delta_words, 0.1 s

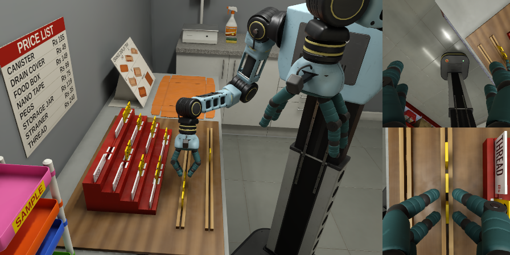R 5 680 838, -2 92 -39, -100 0 6, 16, tips 19 -16 131, 19 16 131, -19 17 131, -19 -16 131. L 210 282 473, 0 100 0, -73 0 68, 112, tips 19 66 131, 19 -66 131, -19 -66 131, -19 66 131. Base. Camera 774, 2 51 86, 100 -4 0

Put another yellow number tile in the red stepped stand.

R right 0 tipaway 0 open 1t500500500i500500500m500501501r500500500 L right 0 B500500500
